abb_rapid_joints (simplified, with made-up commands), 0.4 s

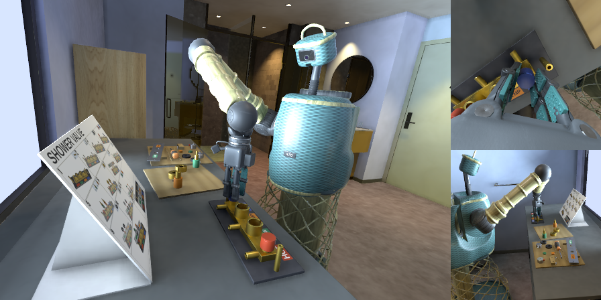R joints 128 17 52 106 -56 -61 -32, 671 38 69, -1 0 -100, -99 -17 1, 30. Torso joints 499. Base. Camera 1194 411 364, -75 -61 -25, -65 76 9
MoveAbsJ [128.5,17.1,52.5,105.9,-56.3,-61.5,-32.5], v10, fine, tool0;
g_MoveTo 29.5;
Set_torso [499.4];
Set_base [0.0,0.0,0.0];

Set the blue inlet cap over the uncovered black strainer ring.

MoveAbsJ [127.6,17.1,52.5,105.9,-57.2,-61.1,-32.0], v20, fine, tool0;
g_MoveTo 19.9;
